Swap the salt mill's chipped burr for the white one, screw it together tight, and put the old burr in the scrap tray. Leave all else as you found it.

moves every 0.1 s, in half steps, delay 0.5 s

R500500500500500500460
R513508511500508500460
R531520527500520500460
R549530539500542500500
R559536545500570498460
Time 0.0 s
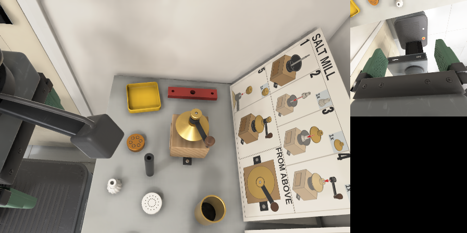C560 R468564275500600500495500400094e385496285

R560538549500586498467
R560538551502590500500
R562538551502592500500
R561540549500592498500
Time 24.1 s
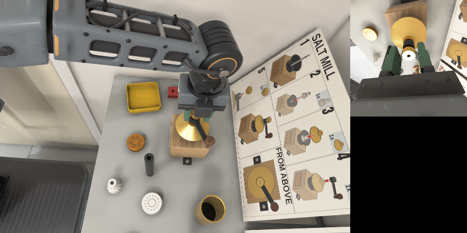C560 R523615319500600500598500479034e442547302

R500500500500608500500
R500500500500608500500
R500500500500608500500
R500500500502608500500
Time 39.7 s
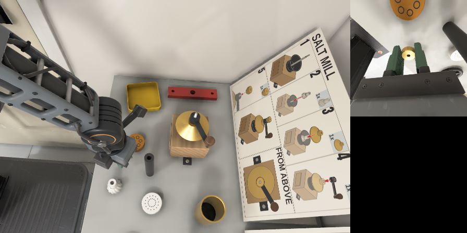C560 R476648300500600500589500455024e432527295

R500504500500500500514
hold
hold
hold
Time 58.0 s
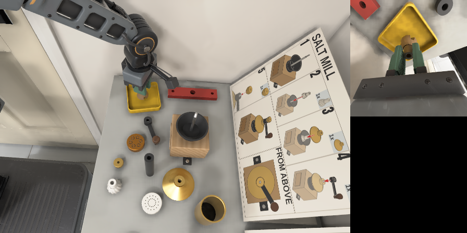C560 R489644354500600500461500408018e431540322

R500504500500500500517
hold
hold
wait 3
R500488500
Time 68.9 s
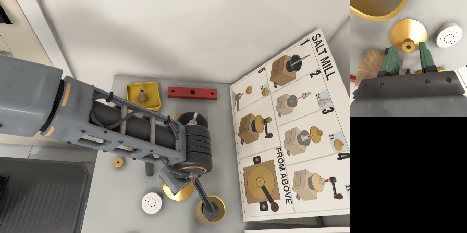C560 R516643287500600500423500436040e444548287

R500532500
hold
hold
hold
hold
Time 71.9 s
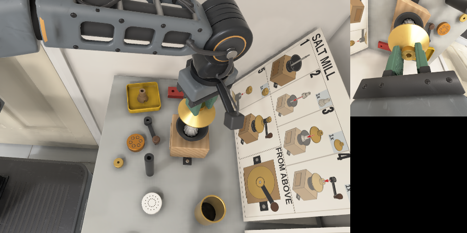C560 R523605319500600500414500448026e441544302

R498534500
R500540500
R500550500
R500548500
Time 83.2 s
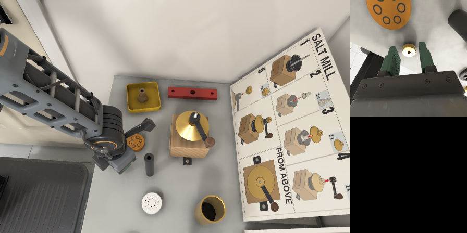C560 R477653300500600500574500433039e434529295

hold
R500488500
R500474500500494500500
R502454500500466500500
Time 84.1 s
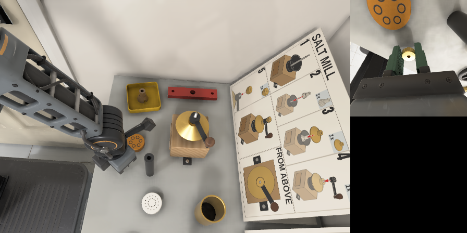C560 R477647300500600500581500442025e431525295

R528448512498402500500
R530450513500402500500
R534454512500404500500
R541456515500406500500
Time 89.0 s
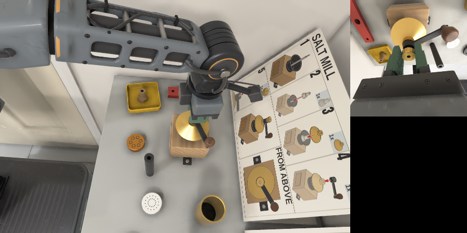C560 R524615319500600500489500401025e442548302

R499502502500608500500
R499502502500608500500
R500502502500608500500
R500502502500606500500
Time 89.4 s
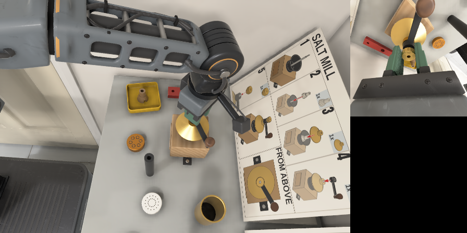C560 R523615318500600500420500440025e442548302

R500502502500606498500
R500502502500598498500
R502502501500580500500
R502502501500554500500
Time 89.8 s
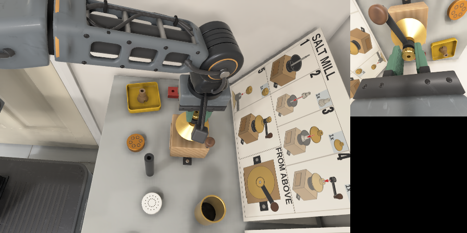C560 R523615318500600500402500517025e442548302

R502502501500524498500
hold
hold
R502502501500500500510
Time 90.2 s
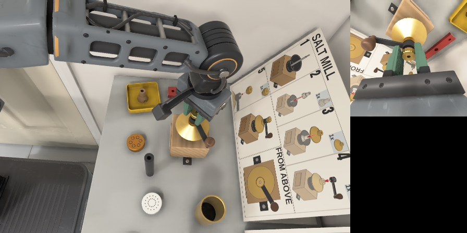C560 R523615318500600500440500580025e442548302

hold
hold
hold
R500498500500496498500
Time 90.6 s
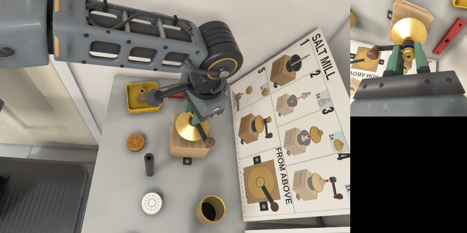C560 R523615319500600500455500589025e442547302

R500498500500484498500
R500496500500470500500
R500498498500454502500
R500500498500440500500
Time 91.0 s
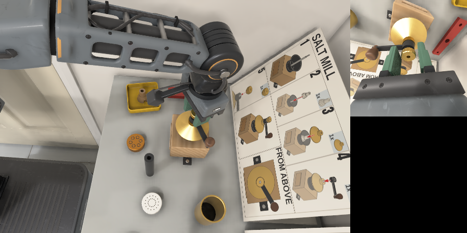C560 R523615319499600500455500589035e442548302

R500500500500420500500
R500498500500406500500
R500500500500398500500
R500500500500396500500
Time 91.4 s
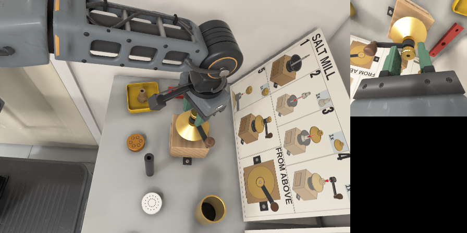C560 R523615319500600500437500577035e442548302

R500500500500396500500
R500500500500396500500
R500500500500396500500
R500500500498398500500
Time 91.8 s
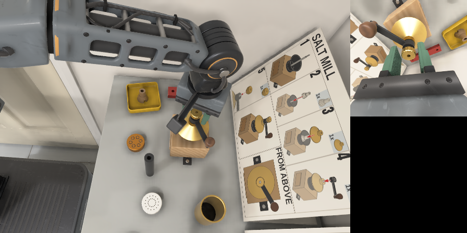C560 R523615319500600500402500520035e442547302

R500500500498396500500
R500500500500396502500
R500500500500396502500
R500500500500396500500
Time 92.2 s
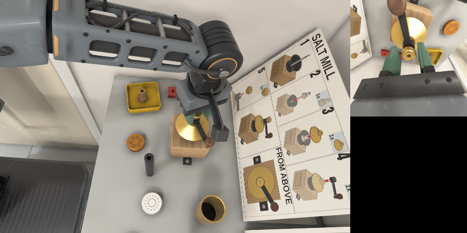C560 R523615319501600500417501444035e442547302

R500500500500396500500
R500500500500396500500
R500500500500398500500
R500498500500398500500
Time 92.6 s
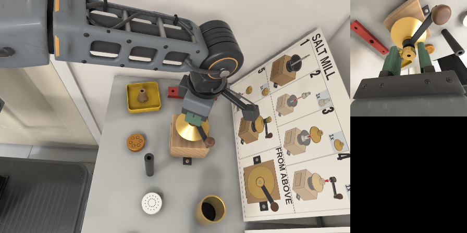C560 R523615319500600500482500402035e442548302

R500500500500398500500
R500500500500396500500
R500500500500396500500
R500500500500396500500
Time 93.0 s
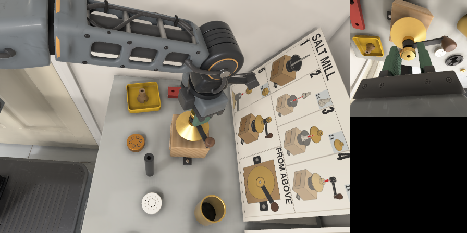C560 R523615319500600500557500418035e442548302

R500500500500398500500
R500500500500398500500
R500498498500396500500
R500500498500396500500
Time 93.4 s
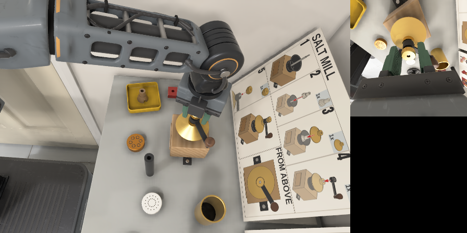C560 R523615319500600500599500483035e442548302

R500500500500396500500
R500500500500400500500
R500500500500414500500
R500500500500434500500
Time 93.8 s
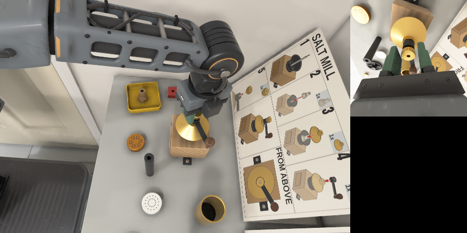C560 R523615319499600500582500558035e442548302

R500500500500462500500
hold
hold
R500498500500502500465
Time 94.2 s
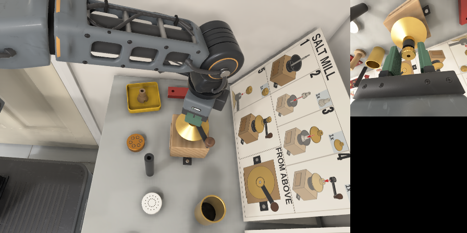C560 R523615319500600500522500598035e442548302

hold
R500500500
hold
hold
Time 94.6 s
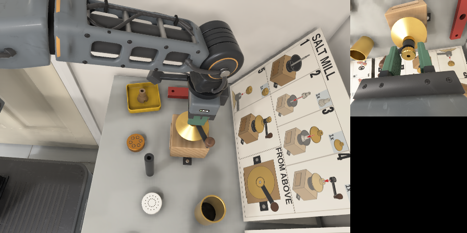C560 R523615319500600500505500600035e442548302

hold
R500500500500502500500
R500502500500514500500
R500502500500530500500
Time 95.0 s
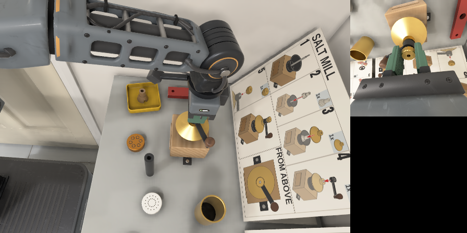C560 R523615319500600500506500600025e442548302

R500502500500548500500
R500502500500562498500
R500502500500580498500
R500502500500598500500
R500502500500604500500
R500502500500606500500
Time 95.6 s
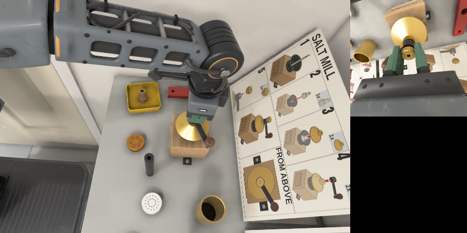C560 R523615319500600500522500598025e442548302

R500502500502606500500
R500502500502608500500
R500502500500606500500
R500502500500606500500
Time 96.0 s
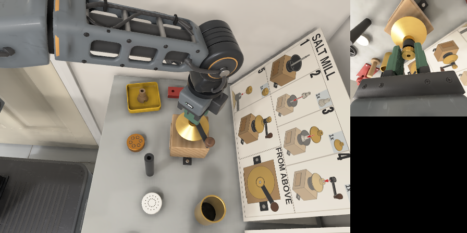C560 R523615319500600500577500564025e442548302

R500502500500606500500
R500502500500606500500
R500502500500606500500
R500502500500606500500
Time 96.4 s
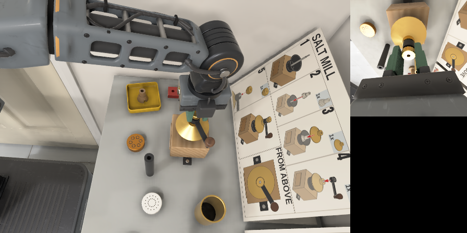C560 R523615319500600500599500489025e442548302

R500502500500606498500
R500502500500606500500
R500502500500606500500
R500502500500606500500
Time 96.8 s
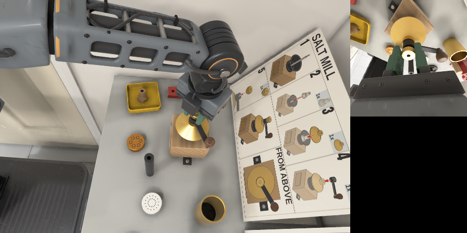C560 R523615319500600500560500420025e442548302

R500502500500606500500
R500502500500606500500
R500502500500606500500
R500500500500608500500
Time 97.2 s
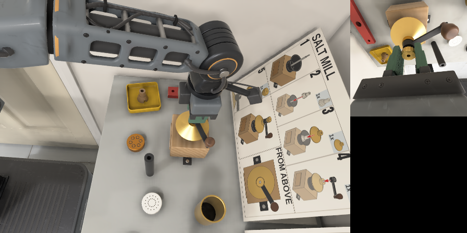C560 R523615319500600500484500401025e442547302

R500500500500606500500
R500500500500606500500
R500500500500606500500
R500500500500602500500
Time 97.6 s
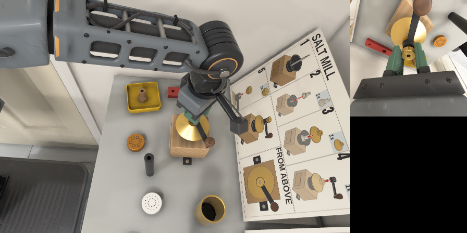C560 R523615319500600500417500444025e442548302

R500500500500588500500
R500500500500568500500
R500500500500538500500
R500500500500514500500
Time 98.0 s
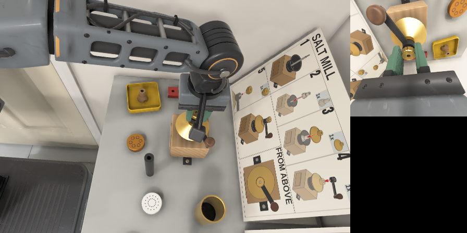C560 R523615319500600500402500521025e442548302

hold
hold
R500500500500498500510
hold
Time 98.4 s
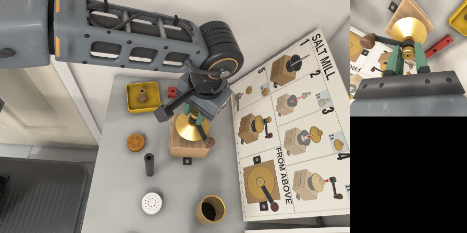C560 R523615319500600500431500572025e442548302

hold
hold
hold
hold
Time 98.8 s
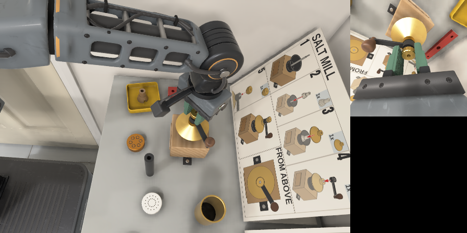C560 R523615319500600500433500574025e442548302

R500500500500498500500
R500500500500486500500
R500500500500470500500
R500500500500452500500
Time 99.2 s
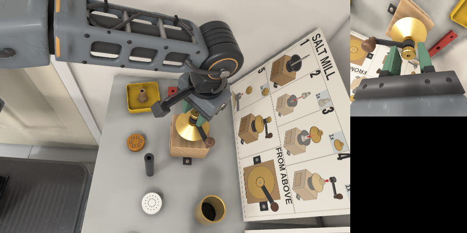C560 R523615319500600500433500574035e442548302

R500500500500438500500
R500500500500420500500
R500500500500404500500
R500500500500396500500
R500500500500394500500
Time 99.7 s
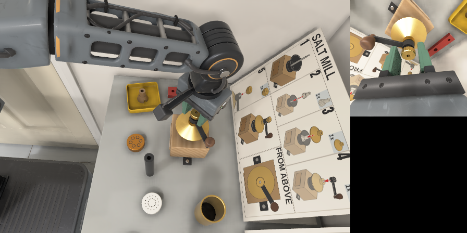C560 R523615319500600500421500562035e442548302

R500500498500392500500
R500500498500394500500
R500500500500394500500
R500500500500394500500
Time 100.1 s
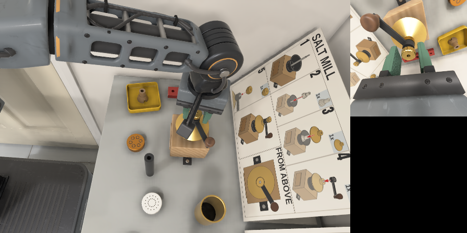C560 R523615319500600500400500502035e442548302

R500500500500394500500
R500500500498394500500
R500500500498394500500
R500500500500394500500
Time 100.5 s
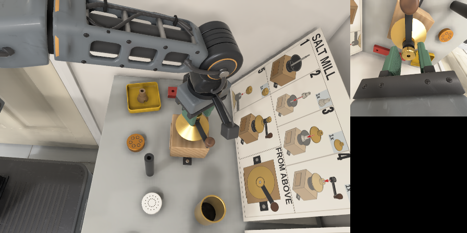C560 R523615319500600500430500429035e442547302

R500500500500394500500
R500500500500394500500
R500500500498394500500
R500500498498394500500
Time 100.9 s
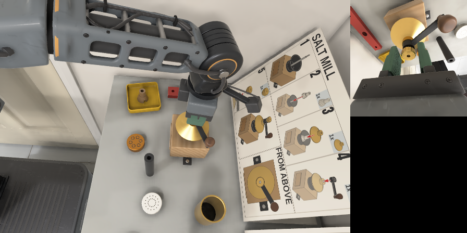C560 R523615319500600500504500400035e442547302

R498500500500394502500
R500500500500394502500
R500500500500394500500
R500498500500394500500
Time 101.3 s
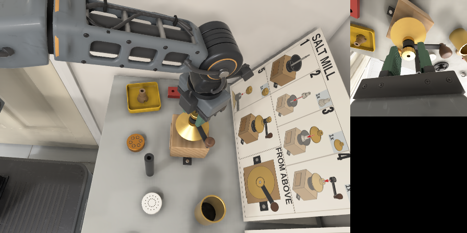C560 R523615319500600500575500434035e442547302

R500498500500394500500
R500500500500394500500
R500500500500394500500
R500500500500398500500
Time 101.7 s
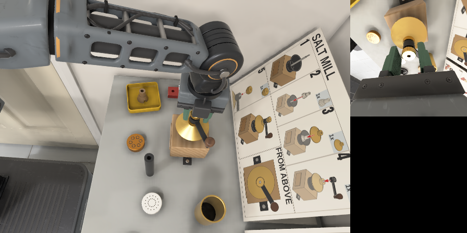C560 R523615319499600500600501509035e442548302

R500500500500412500500
R500500500500432500500
R500498500500462500500
hold
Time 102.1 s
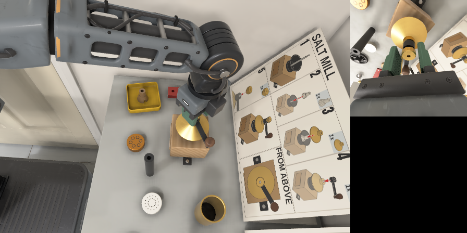C560 R523615319500600500562500578035e442548302

hold
R502500500500500500465
hold
hold
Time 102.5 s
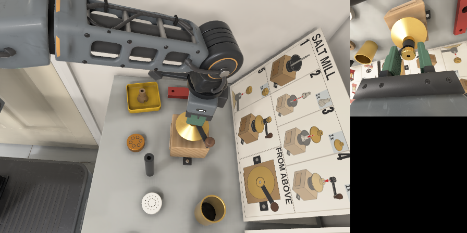C560 R523615319500600500508500600035e442548302

hold
hold
hold
R500500500502502500500
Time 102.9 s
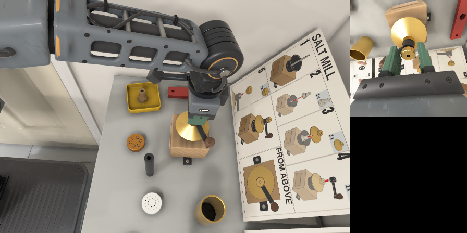C560 R523615319500600500505500600035e442548302

R500502500502516500500
R500502500500532500500
R500502500500548500500
R500502500500562500500
